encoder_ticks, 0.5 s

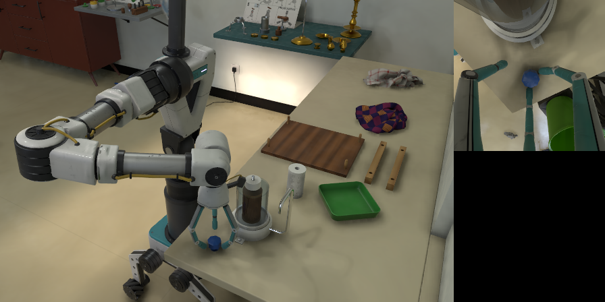R joints -48 99 50 123 -89 83 -84, 385 -333 26, 0 0 -100, 56 -83 0, 65, tips 0 -59 204, 25 15 200, -25 15 199. Torso joints 263. Camera 824 -939 806, -46 70 -55, 83 55 0
1507,3170,2612,3448,1037,2996,1093,65,0,-59,204,25,15,200,-25,15,199,263

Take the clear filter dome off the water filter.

1518,3169,2618,3450,1047,3009,1094,82,0,-85,201,25,15,199,-26,15,200,263
